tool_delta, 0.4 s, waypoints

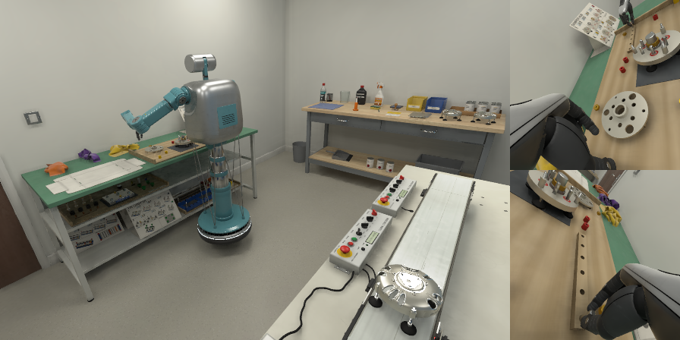R -526 687 2550, 0 100 1, -95 1 -32, 0, tips 15 37 124, 16 59 125, 6 44 73. L -921 573 1998, 0 100 0, 7 0 -100, 25, tips 15 -19 125, 15 -75 125, 6 -44 74. Base. Camera 739, -2 41 91, 100 4 0

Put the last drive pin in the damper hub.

R500500490t501506498i501495499m500500495 L500500500500500500499t500500500i500501500m500501499
